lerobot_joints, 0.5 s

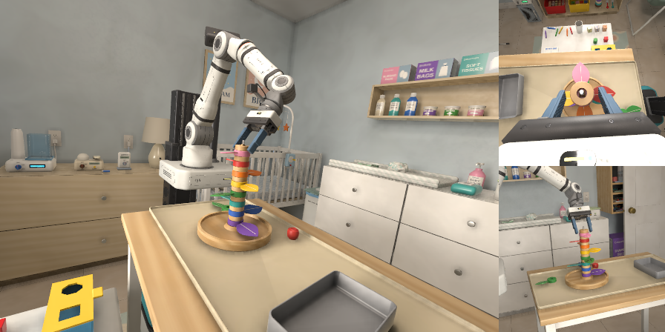R joints -5 21 105 -39 64 -65, 561 -79 270, 0 -57 -82, -100 -1 0, 63. Torso joints 487. Base. Camera 1093 -462 320, -78 60 -16, 59 80 10
{"j1.pos": -4.8, "j2.pos": 21.1, "j3.pos": 104.5, "j4.pos": -39.2, "j5.pos": 63.8, "j6.pos": -65.0, "grip.pos": 57, "t1.pos": 486.6, "forward.pos": 0.0, "left.pos": 0.0, "turn_left.pos": 0.0}

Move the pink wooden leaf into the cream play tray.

{"j1.pos": -4.3, "j2.pos": 21.6, "j3.pos": 105.0, "j4.pos": -39.7, "j5.pos": 62.9, "j6.pos": -64.2, "grip.pos": 20, "t1.pos": 486.7, "forward.pos": 0.1, "left.pos": 0.0, "turn_left.pos": 0.0}
